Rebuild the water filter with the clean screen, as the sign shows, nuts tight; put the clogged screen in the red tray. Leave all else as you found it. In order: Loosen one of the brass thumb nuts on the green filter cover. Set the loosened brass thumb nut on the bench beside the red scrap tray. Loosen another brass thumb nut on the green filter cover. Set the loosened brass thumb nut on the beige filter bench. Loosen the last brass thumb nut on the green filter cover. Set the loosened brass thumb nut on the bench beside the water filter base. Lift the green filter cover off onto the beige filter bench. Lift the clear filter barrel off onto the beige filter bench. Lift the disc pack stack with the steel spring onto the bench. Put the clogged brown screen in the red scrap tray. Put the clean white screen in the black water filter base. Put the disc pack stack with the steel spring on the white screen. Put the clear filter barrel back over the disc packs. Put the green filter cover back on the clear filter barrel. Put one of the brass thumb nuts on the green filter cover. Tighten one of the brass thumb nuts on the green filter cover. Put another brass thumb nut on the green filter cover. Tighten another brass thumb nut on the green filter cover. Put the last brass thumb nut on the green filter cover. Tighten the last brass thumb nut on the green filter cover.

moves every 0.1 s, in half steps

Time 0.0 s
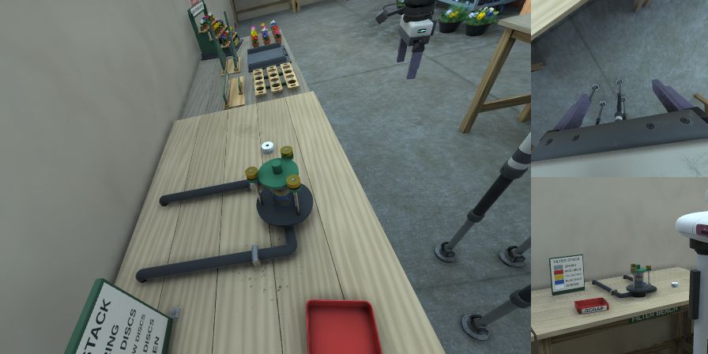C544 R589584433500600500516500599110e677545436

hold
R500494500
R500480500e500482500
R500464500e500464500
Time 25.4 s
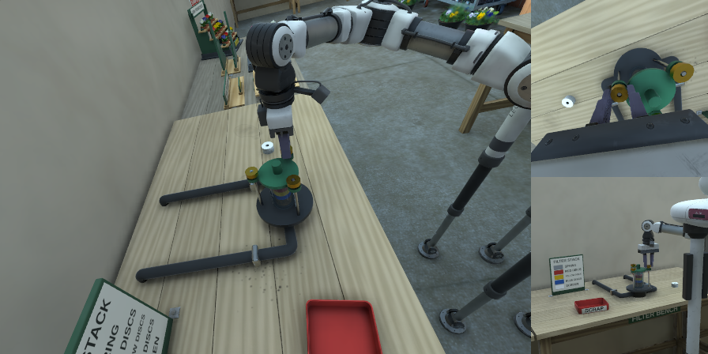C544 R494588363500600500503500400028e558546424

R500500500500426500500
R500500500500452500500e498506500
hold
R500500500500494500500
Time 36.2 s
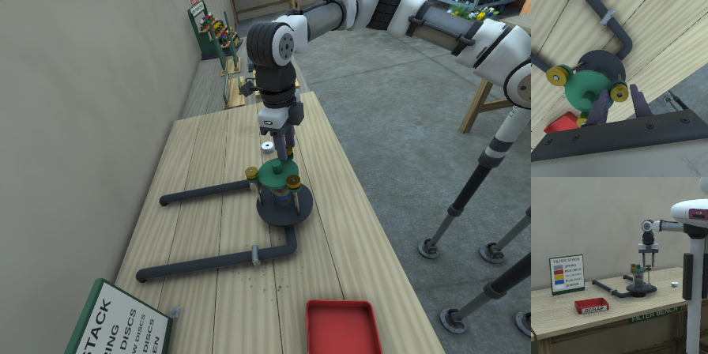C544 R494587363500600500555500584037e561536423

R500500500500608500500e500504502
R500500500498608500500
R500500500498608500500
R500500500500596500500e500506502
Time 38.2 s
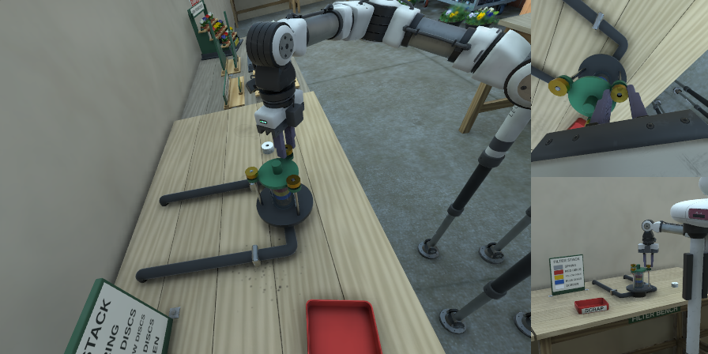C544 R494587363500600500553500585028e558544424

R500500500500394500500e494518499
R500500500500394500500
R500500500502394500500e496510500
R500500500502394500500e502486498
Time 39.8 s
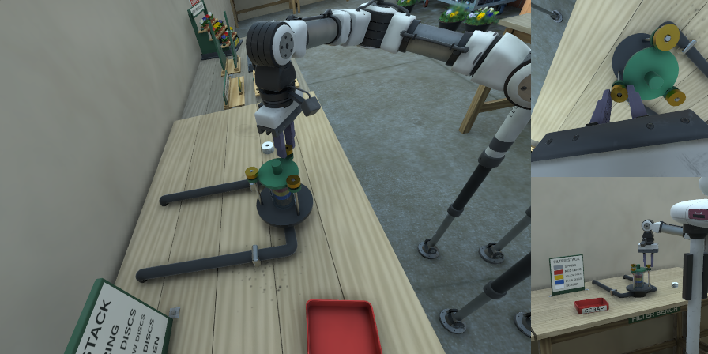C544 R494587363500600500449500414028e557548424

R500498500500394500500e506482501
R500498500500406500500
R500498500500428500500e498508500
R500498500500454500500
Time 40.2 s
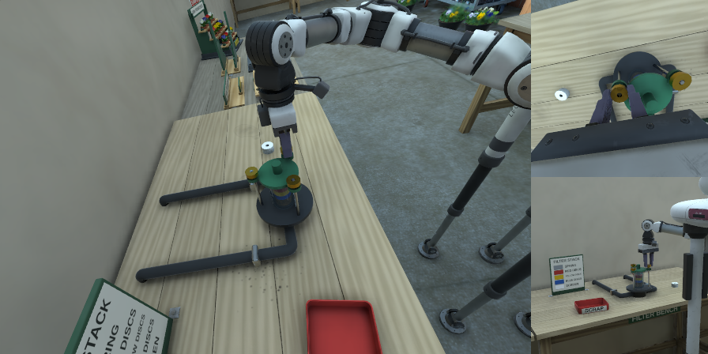C544 R494587363500600500515500401028e557547424

R500496500500480500500
hold
hold
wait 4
R500502498
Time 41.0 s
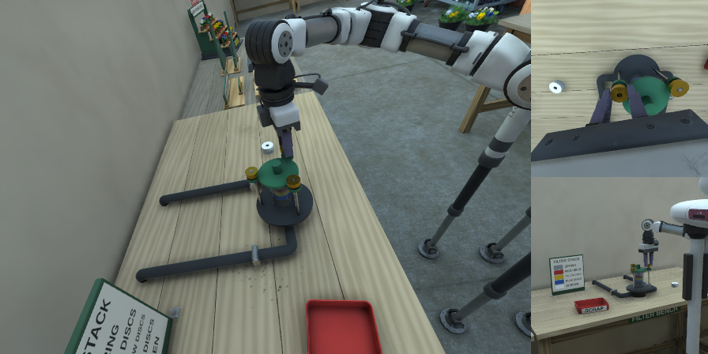C544 R494587363500600500523500403028e557547424

hold
R500500500
hold
R500490500
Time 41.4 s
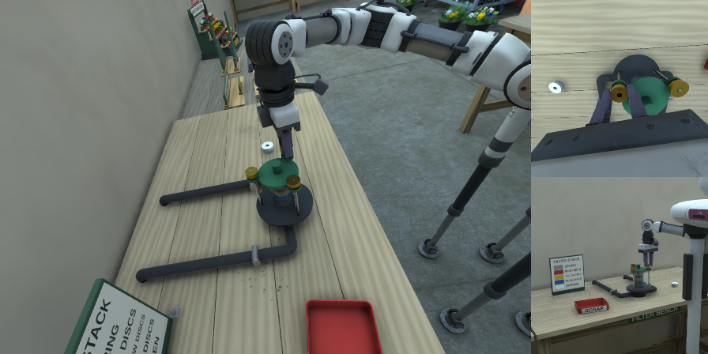C544 R494587363500600500523500403028e557547424

R500472500
R505458491500514500500
R515452476500538500500e500460484
R528464451500562500500e498458480
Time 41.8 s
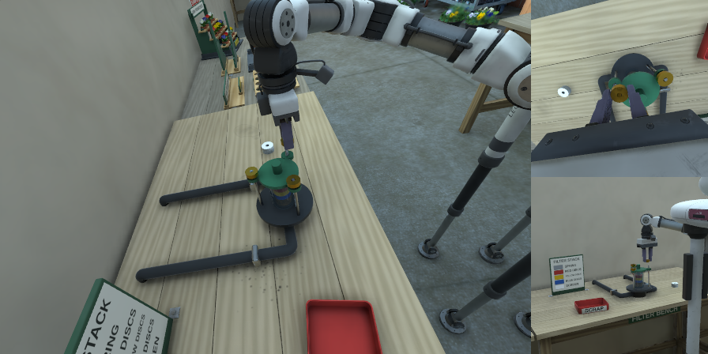C544 R496578359500600500504500400028e557542422

R541484424500582500500e493462473
R549504409500596500500e489468469
R551518405500604500500e488466462
R551530409498608500500e488468462
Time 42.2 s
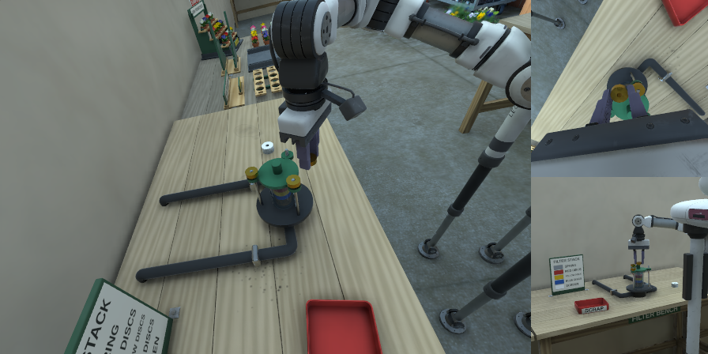C544 R506580339500600501437500422028e555535415

R548536413498610500500e488470460
R544542416498608500500e487470454
R543546422498606498500e487474452
R541548426498604500500e475502457
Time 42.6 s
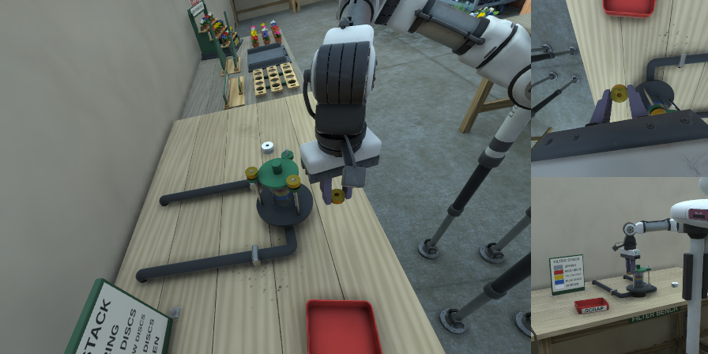C544 R515589322500600500400500490028e553528405

R538552428498604500500e469518456
R536560430498604500500e465530454
R535566436500604500500e465538454
R533572439500602500500e461556457
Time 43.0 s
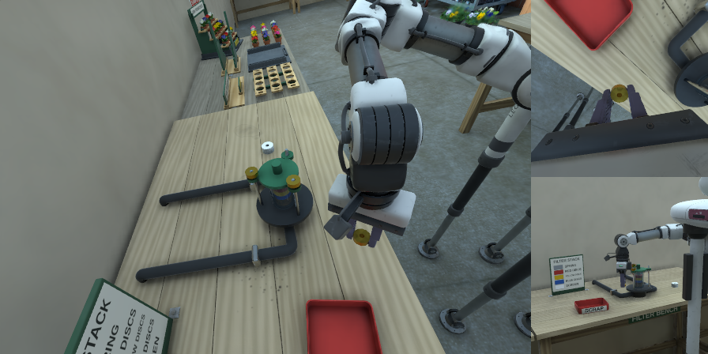C544 R523602307500600501422499562028e545534395

R528576445498598500500e462564460
R523580454498592500500
R518576468498580500500
R512568479498564500500
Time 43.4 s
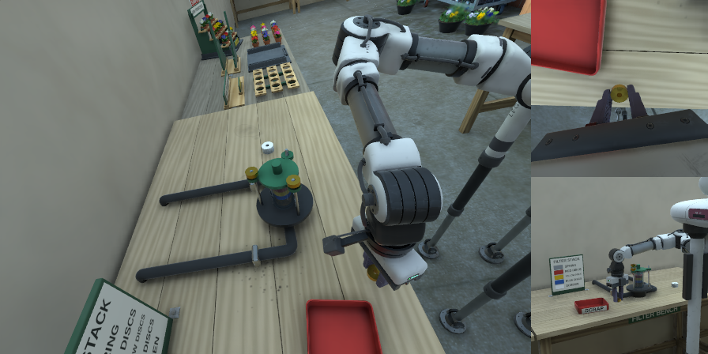C544 R528619298500600500474500597028e539544387

R507556491498548500500
R502544496500532500500e495512489
R500532498500516500500e497508492
R498520500e498506496
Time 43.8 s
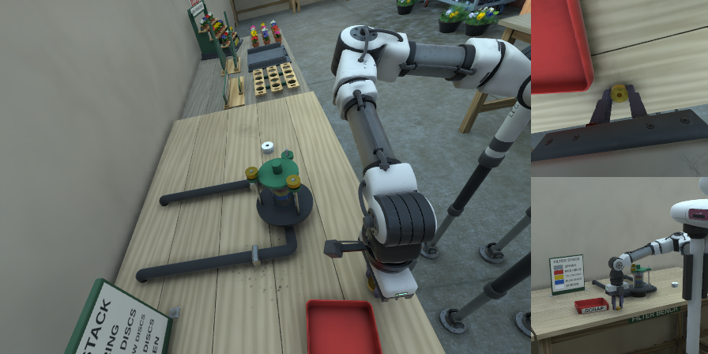C544 R528628297500600500494500600028e537548384

hold
R500502500
hold
hold
R500502500500500500516
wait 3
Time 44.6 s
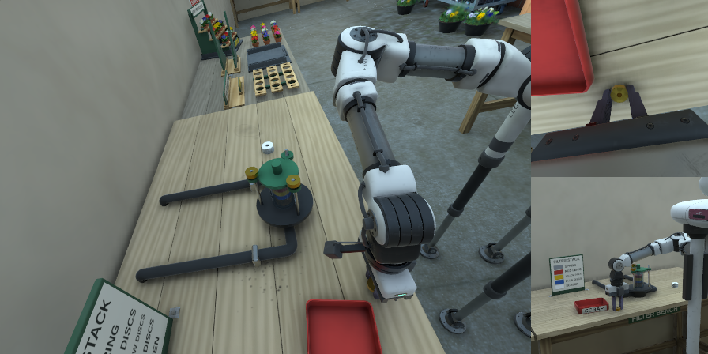C544 R528629297500600500494500600029e537548384

hold
hold
hold
hold
R500476502500504500500
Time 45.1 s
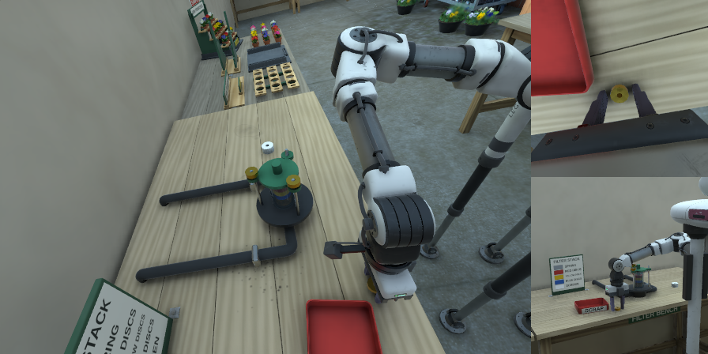C544 R528629297500600500494500600044e537548384

R495450506500514500500
R484428520500536500500
R470418537500560500500
R458414550500576500500e521472547
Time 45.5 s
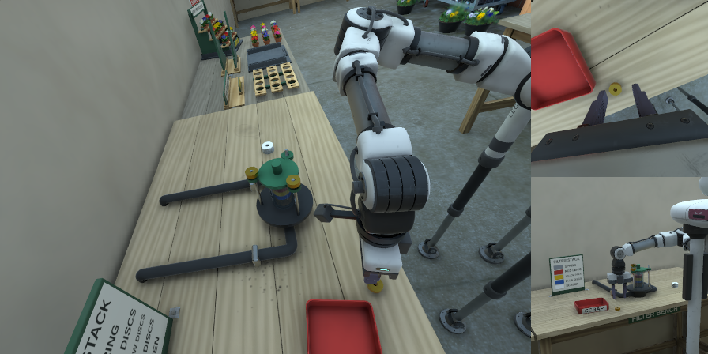C544 R524613303500600500527500596044e540541389

R453418557500582500500e521482549
R449424561500586498500e519494546
R449426563500588498500e522484541
R446428564500590500500e520490538
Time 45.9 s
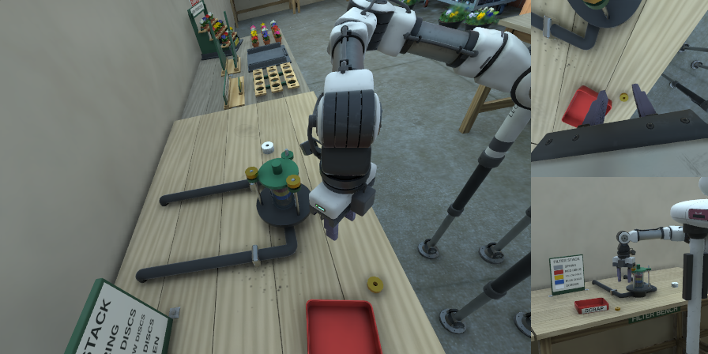C544 R513596316500600500580500560044e545538399

R444430568500588502500e518490532
R442438570500586500500e521480527
R442444570500582500500e524468521
R446462564502568500500e520474516
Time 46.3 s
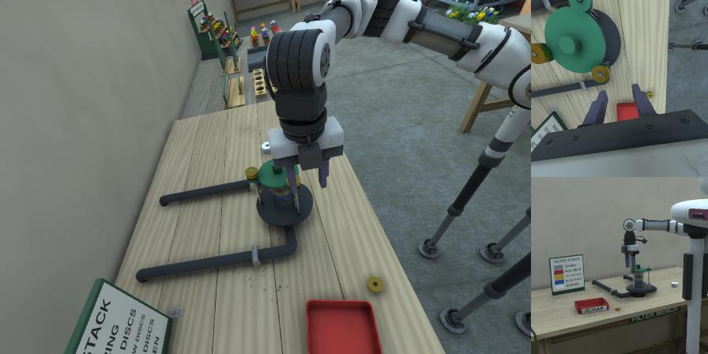C544 R501583331500600500600500502044e550534406

R454482555502552500500e513486512
R470512535500534500500e505502511
R488534515500518500500e501508508
R498538504e497512506
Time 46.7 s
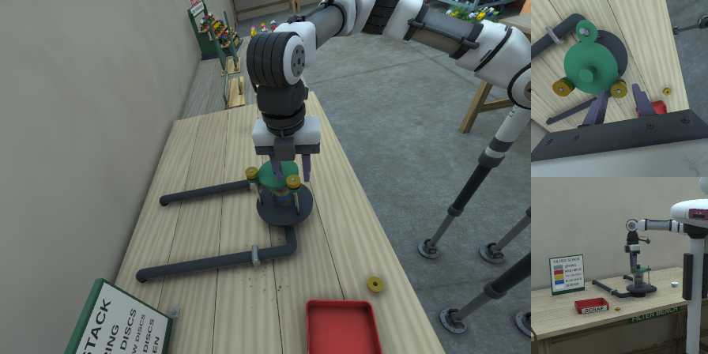C544 R496586338500600500598500480044e551533408

R500528500
R500516500500500500500
hold
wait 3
R498500498500500500460
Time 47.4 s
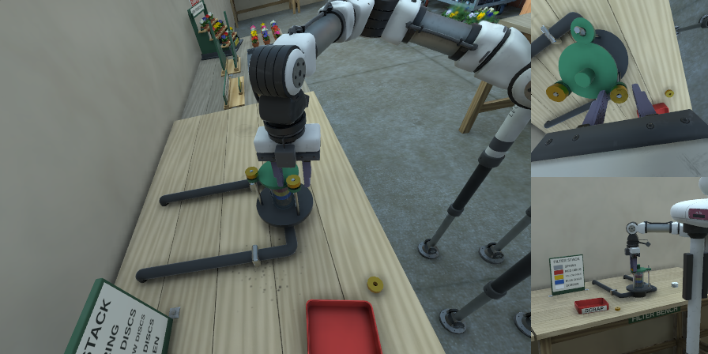C544 R495589338500600500598500480044e551535409

R498500498500500500460
R500500500500500500460
hold
hold
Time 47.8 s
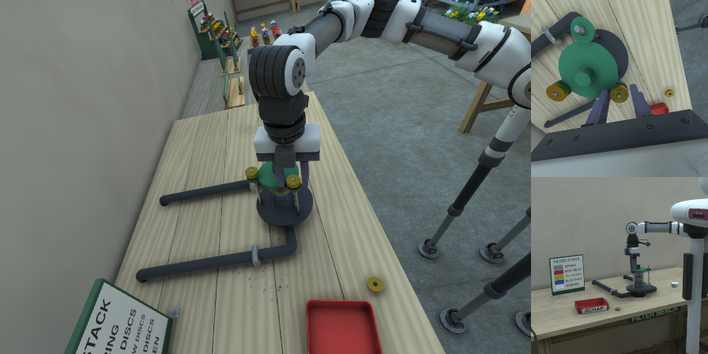C544 R495589338500600500598500480030e551535408

R500500500500500500470
R500500500500496500500
R500500500500478500500
R500500500500454500500
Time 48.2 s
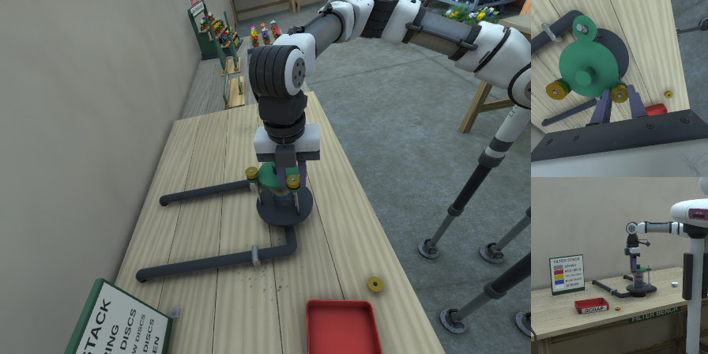C544 R495589338500600500599500486028e550536409

R500500500500426500500e496516504
R500500500500404500500
R500500500500394500500e494522503
R500500500500392502500
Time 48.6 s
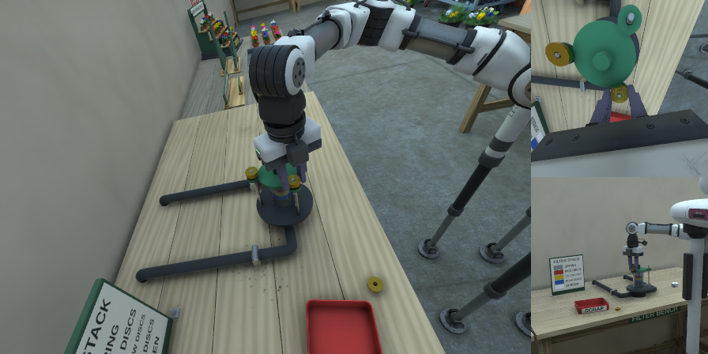C544 R495589338500600500587500550028e549540409

R500500500500392502500e494522501
R498500500500392500500
R498498500500392500500e494518499
R498498500500392500500
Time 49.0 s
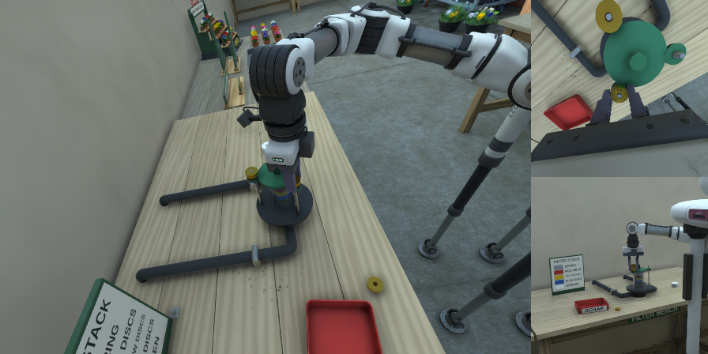C544 R495589338500600500525500597028e548545409

R498498500500392502500e494518499
R498498500500392502500
R498498498500392502500e496510498
R498498498500392502500e500494498
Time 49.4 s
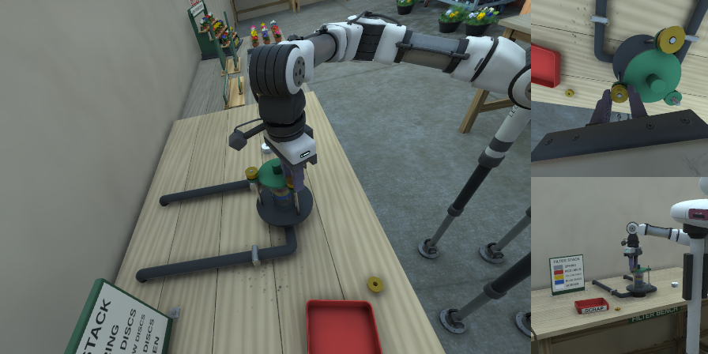C544 R495589338501600500447500585028e547549409

R498498498500392502500e504484500
R498498498500392502500
R498498498500392502500e498508500
R498498498500392502500
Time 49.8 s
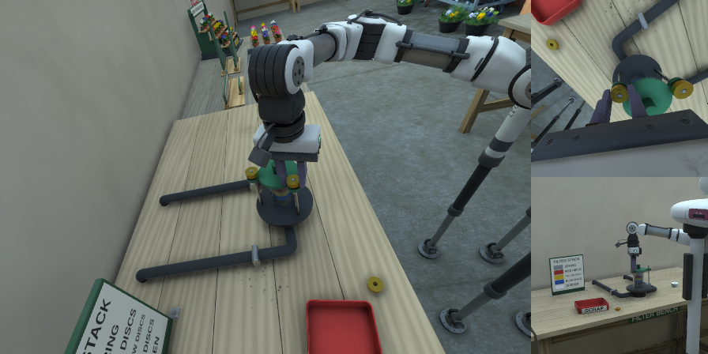C544 R495589338501600500402501521028e547549409

R500498498500392502500e504486500
R500498498500392502500e504484500
R500498498500390502500e500498500
R500498498500390502500
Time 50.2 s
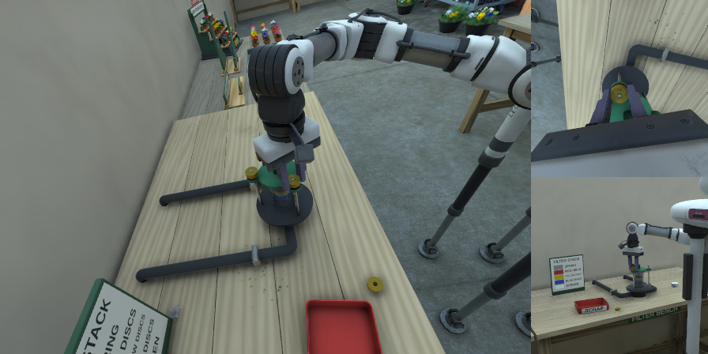C544 R495589338501600500417501444028e547548409

R500498498500392502500e502494500
R500498498500392502500e506484503
R500498498500392502500e502498502
R500498498500396500500
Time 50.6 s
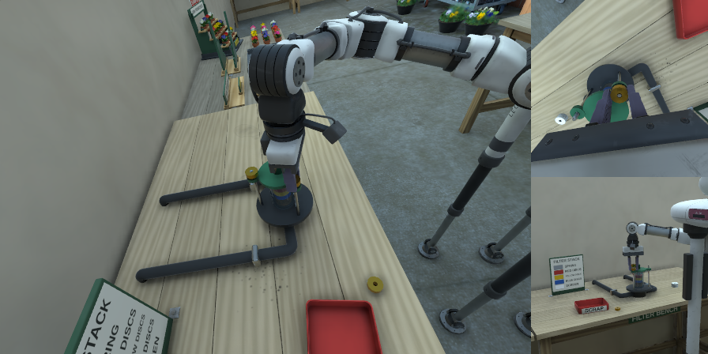C544 R495589338500600500483500401028e547547409

R500498498500414500500e498510500
R500498498500438500500
R500498500500466500500
hold
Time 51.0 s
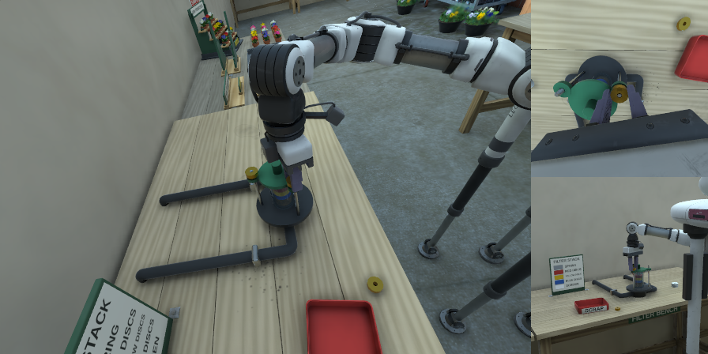C544 R495589338500600500531500405028e546549409

hold
R500498498500500500510
R500498498500500500509
hold
hold
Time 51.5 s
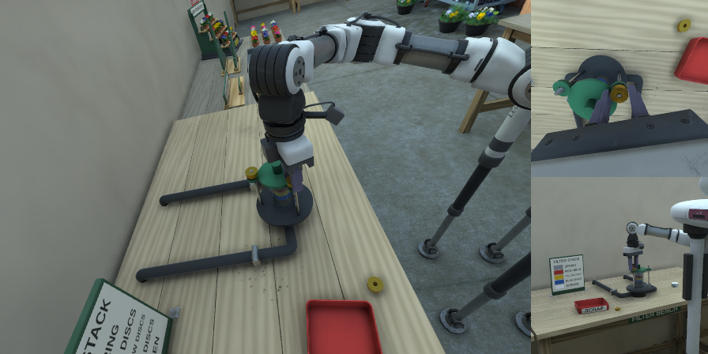C544 R495589337500600500532500405038e546550409

R500500500
hold
R500502502500504500500
R500500502500522500500
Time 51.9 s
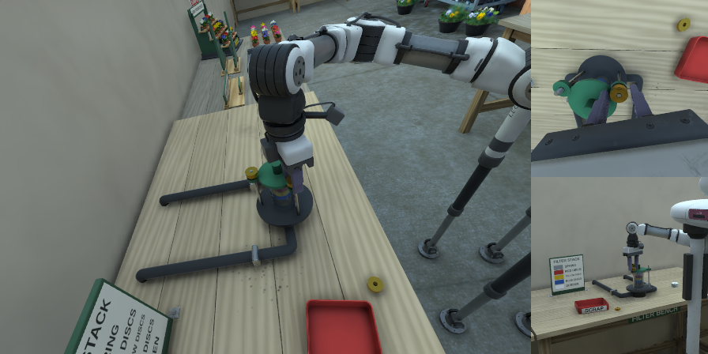C544 R495589337500600500529500404037e546550409

R500500500500546500500e504490502
R500500500500574500500
R500500500500596500500e506484503
R500500500500606500500
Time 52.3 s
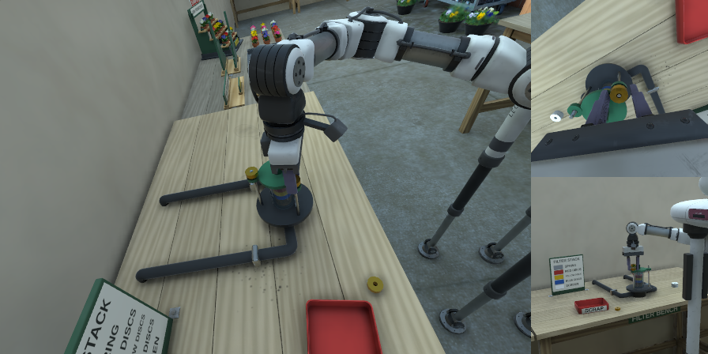C544 R495589338500600500470500404037e547547409

R500500500500608500500e506480501
R500500500498608500500
R500500500498608500500e508478501
R500500500500608500500
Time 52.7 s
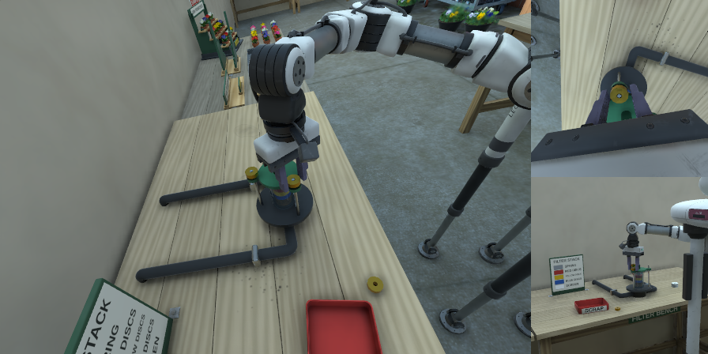C544 R495589338500600500411500455037e548543409

R500500500500608500500e506476497
R500500500500608500500
R500500500500608500500e508476499
R500500500498608500500
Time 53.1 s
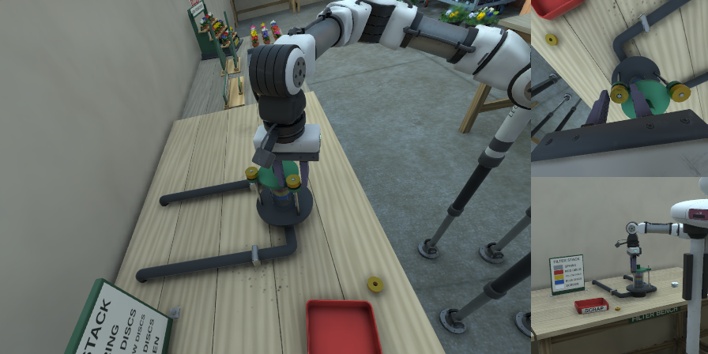C544 R495589337500600500406500534037e550538409

R502500500498608500500
R500500500500608500500e500500500
R500500500500608500500
R500500500498608500500e500500500
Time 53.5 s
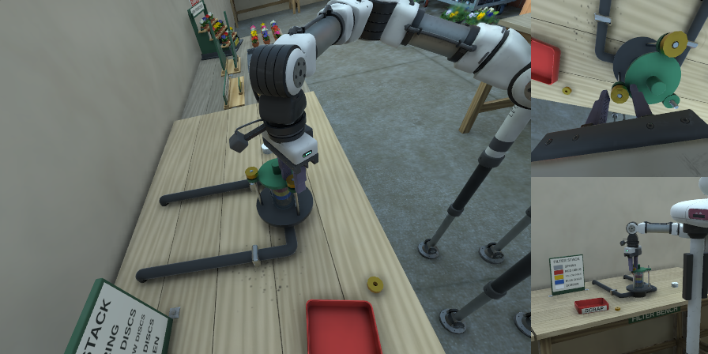C544 R495589338500600500459500591037e550537409

R500500500498608500500e500504502
R500500500498608500500
R500500500500608500500e500498498
R500498500500608500500e498504500
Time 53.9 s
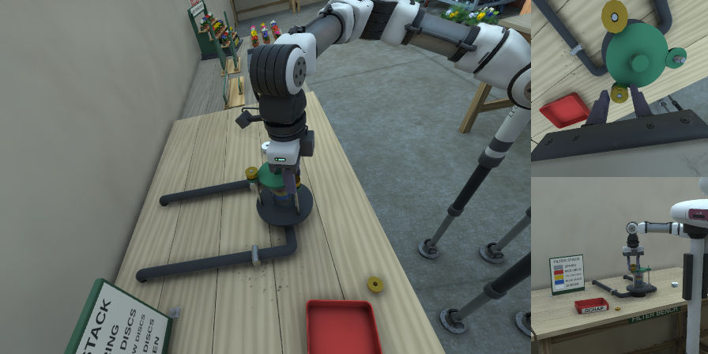C544 R495589338500600500537500593037e550536409

R500500498498608500500
R500500500498608500500
R500500500500608500500e500500500
R500500500500608500500
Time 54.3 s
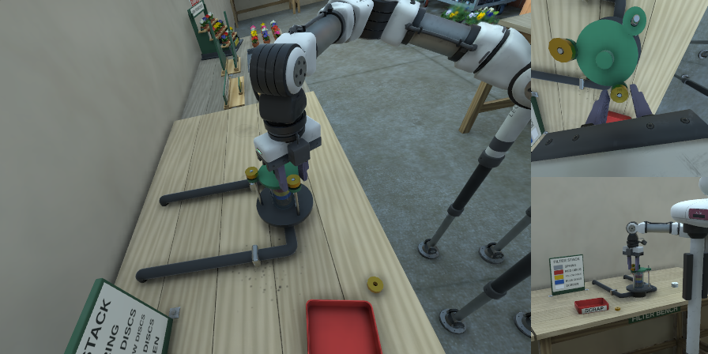C544 R495589337500600500593500537037e550536409

R500502500498604500500
R500500500498586500500e508478497
R500500500500562500500
R500500500500532500500
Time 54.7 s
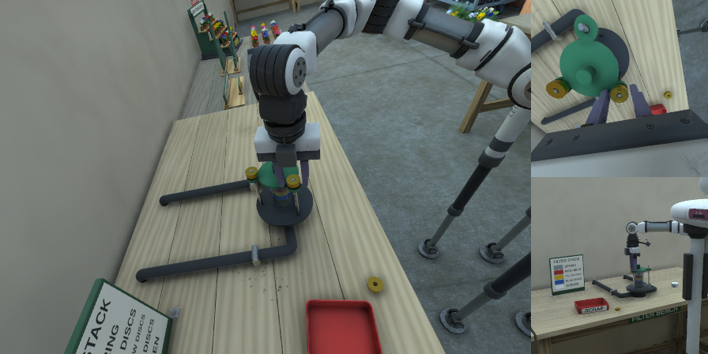C544 R495589337500600500598500482037e552533408

R500500500500510500500
hold
R500500500500500500463
R500500500
